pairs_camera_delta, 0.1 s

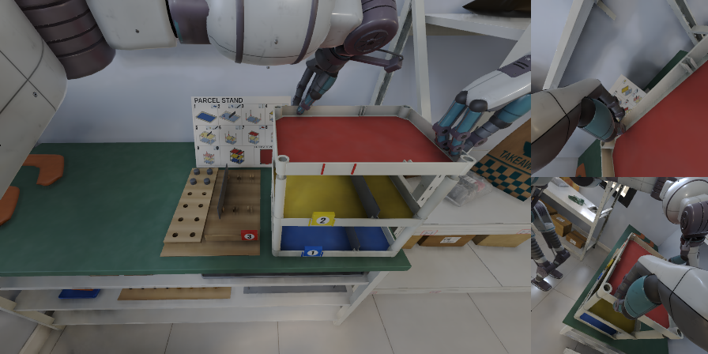R 392 -62 416, 3 72 69, -100 3 1, 0, tips 21 48 152, 28 66 154, 6 66 154. L 100 -196 568, -38 64 66, 1 72 -69, 0, tips 21 -48 153, 34 -65 154, 9 -67 154. Base. Head -1 42. Camera 593, 0 -74 -67

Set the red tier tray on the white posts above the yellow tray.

R: position x=-1 y=+9 z=+5 rotation rx=-0.5 ry=+0.4 rz=+0.3 thumb thumb_x=+4 thumb_y=+21 thumb_z=-8 index index_x=+0 index_y=-14 index_z=-6 middle middle_x=+0 middle_y=-8 middle_z=-4 | L: position x=-1 y=+7 z=+7 rotation rx=-0.4 ry=+0.0 rz=+0.5 thumb thumb_x=+0 thumb_y=-22 thumb_z=-9 index index_x=-2 index_y=+11 index_z=-4 middle middle_x=+0 middle_y=+9 middle_z=-4 | base forward=+0 left=+0 turn_left=+0.0 | head pan=+0.1 tilt=+0.0
